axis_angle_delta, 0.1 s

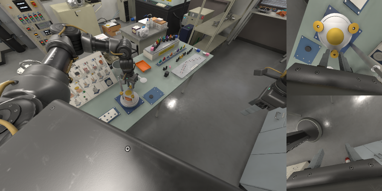R 479 -309 1182, 0 0 -100, 88 -48 0, 69. L 499 308 998, 0 -1 -100, 7 100 -1, 30. Base. Camera 115 30 1553, 51 23 -83, 41 -91 0

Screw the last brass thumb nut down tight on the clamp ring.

right position: 0.0 0.0 -0.1
left position: 0.0 0.0 -0.2; rotation: 0.07 -0.07 1.00 2.2; gripper: 1.2
base: 0.0 0.0 0.0
